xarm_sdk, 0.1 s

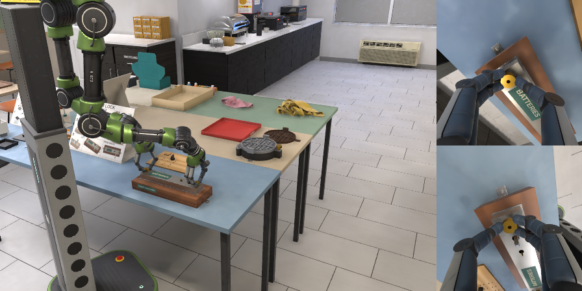R 383 -335 90, -2 1 -100, -99 -15 1, 15, tips 0 -18 144, 12 14 145, -12 15 145. L 271 -78 89, -1 1 -100, 96 -26 -1, 15, tips 0 17 144, 12 -15 146, -12 -15 145. Base. Camera -406 -1579 902, 54 74 -40, 80 -60 -2
right.set_servo_cartesian([382.8, -334.6, 90.0, 179.2, 0.5, -81.1])
right.set_gripper_position(100)
right.move_thumb(0.0, -17.6, 144.3)
right.move_index(11.5, 14.0, 145.3)
right.move_middle(-11.5, 14.8, 145.2)
left.set_servo_cartesian([271.0, -78.2, 89.0, -179.3, -0.7, 74.7])
left.set_gripper_position(99)
left.move_thumb(0.0, 16.9, 144.3)
left.move_index(11.5, -15.2, 145.7)
left.move_middle(-11.5, -14.6, 145.5)
base.move(0.0, 0.0, 0.0)

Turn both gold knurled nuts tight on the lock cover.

right.set_servo_cartesian([384.1, -334.9, 91.3, 180.0, -0.1, -97.8])
right.set_gripper_position(3)
right.move_thumb(0.0, -15.1, 142.8)
right.move_index(11.5, 13.1, 144.8)
right.move_middle(-11.5, 13.9, 144.7)
left.set_servo_cartesian([271.0, -78.3, 89.7, -179.9, -0.2, 58.4])
left.set_gripper_position(3)
left.move_thumb(0.0, 14.9, 143.3)
left.move_index(11.5, -14.2, 145.2)
left.move_middle(-11.5, -13.7, 145.0)
base.move(0.0, -0.2, 0.0)
